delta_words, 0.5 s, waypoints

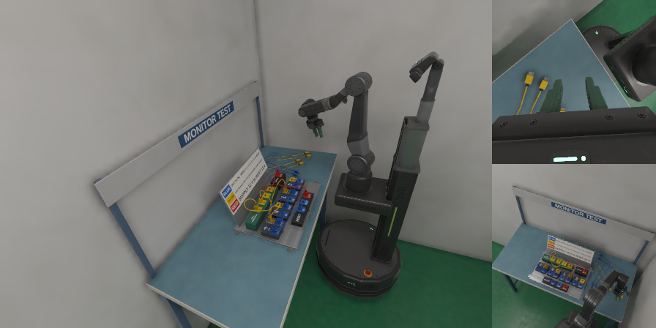R 408 730 1446, 31 95 -5, 49 -20 -85, 35. Base. Camera 920, -7 52 85, 99 13 0

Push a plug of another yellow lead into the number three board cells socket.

R left 64 down 61 away 34 tipaway 13 cw 16 tipright 21 B500500500
